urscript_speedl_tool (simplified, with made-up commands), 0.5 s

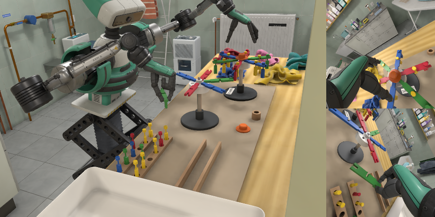R -20 437 968, 4 98 -22, 98 0 18, 2, tips 16 34 124, 16 58 126, 7 45 63, -10 42 56, -22 42 51. L 324 373 1401, 0 100 -1, -97 0 25, 96, tips 15 12 123, 21 -106 124, 4 -106 125, -13 -107 122, -28 -104 102. Base. Camera 640, -3 44 90, 100 7 0

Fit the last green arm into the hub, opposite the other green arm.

right: speedl(in_tool([0.073, 0.053, -0.047, -0.15, 0.02, -0.70]), a=5)
right: rq_move(255)
right: set_thumb([0.000, 0.000, 0.000])
right: set_index([0.000, 0.000, 0.000])
right: set_middle([0.000, 0.000, 0.000])
right: set_ring([0.000, 0.000, 0.000])
right: set_little([0.000, 0.000, 0.000])
left: speedl(in_tool([0.000, 0.000, 0.000, 0.00, 0.00, 0.00]), a=5)
left: rq_move(0)
left: set_thumb([0.000, 0.000, 0.000])
left: set_index([0.000, 0.000, 0.000])
left: set_middle([0.000, 0.000, 0.000])
left: set_ring([0.000, 0.000, 0.000])
left: set_little([0.000, 0.000, 0.000])
set_base([0.000, 0.000, 0.000])
